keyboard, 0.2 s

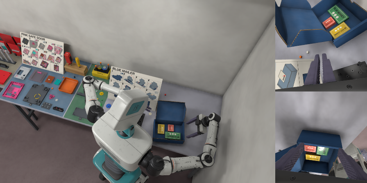R 404 1586 678, -50 87 5, -9 0 -100, 100. L 116 1572 841, 63 78 -1, -39 30 -87, 8. Base. Camera 1696, 2 84 54, 100 -2 0

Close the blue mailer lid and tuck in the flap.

L> d16 f7 w51 q11 l7 x8
